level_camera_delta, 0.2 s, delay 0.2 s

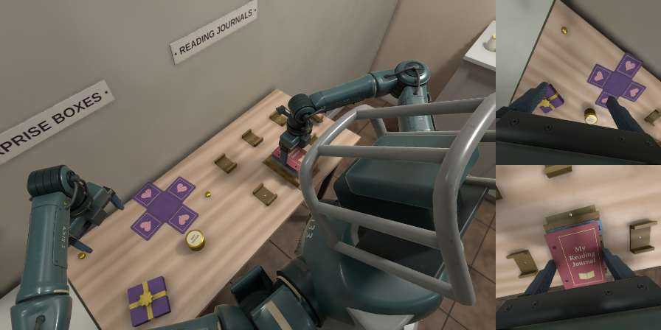R 143 741 564, 1 100 1, 69 -1 73, 85. L -366 637 261, -1 100 1, 39 0 92, 110. Base. Camera 822, -1 82 57, 100 1 0

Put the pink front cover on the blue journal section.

R500503502500500500496 L500500500
